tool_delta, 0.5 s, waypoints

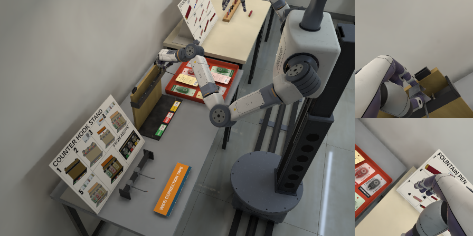R 319 825 1651, 0 100 0, -98 0 19, 96, tips 15 -12 123, 21 106 124, 4 106 125, -13 107 122, -28 104 102. L -82 922 1247, -37 91 16, 84 41 -35, 7, tips 16 -32 124, 16 -64 125, 6 -45 63, -10 -43 56, -22 -42 51. Base. Camera 1182, 0 72 69, 100 0 0

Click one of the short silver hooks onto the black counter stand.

L499504517499499501493t501489497i500509498m500500500r500500500l501501500 B500500500
